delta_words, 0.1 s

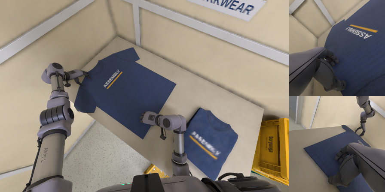R 23 685 72, -2 100 1, -95 -2 31, 52, tips 15 13 124, 23 80 125, 5 80 125, -14 81 122, -35 81 110. L -482 684 399, 1 100 2, -55 2 -84, 57, tips 16 -10 124, 24 -83 125, 5 -83 125, -14 -84 122, -36 -83 109. Base. Camera 700, 0 93 36, 100 0 0

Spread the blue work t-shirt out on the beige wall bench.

R down 3 tipaway 0t499501500i500500500m500500500r500500500l500500500 L right 1 down 4 near 1 close 1t499500500i500500500m500499500r500500500l500500500 B500500500
